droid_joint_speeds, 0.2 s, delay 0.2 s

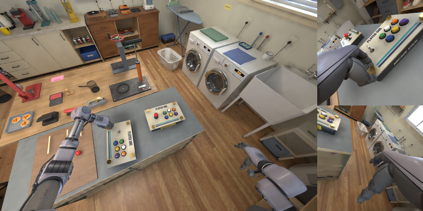R joints -30 65 126 28 -50 44, 399 -420 194, 0 0 -100, 100 0 0, 96, tips 15 -12 123, 26 105 124, 5 106 125, -16 106 122, -40 102 103. L joints 16 38 71 72 -91 -88, 442 458 74, -1 1 -100, -21 98 1, 25, tips 16 -27 124, 22 -66 126, 5 -66 125, -12 -42 56, -28 -39 51. Torso joints 775. Base. Head 11 57. Camera 228 14 855, 53 11 -84, 20 -98 0

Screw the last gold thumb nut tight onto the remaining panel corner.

[0.00, 0.01, 0.00, 0.00, 0.00, 0.00, 0.00, 0.000, 0.000, 0.000, 0.000, 0.000, 0.000, 0.000, 0.000, 0.000, 0.000, 0.000, 0.000, 0.000, 0.000, 0.000, -0.70, -0.02, 0.77, -1.19, 1.16, 2.51, 0.68, -0.005, -0.002, 0.000, -0.002, 0.006, -0.001, 0.000, 0.000, 0.000, 0.001, -0.002, 0.012, 0.000, 0.002, 0.007, 0.000, 0.000, 0.000, 0.00, 0.00, 0.00]
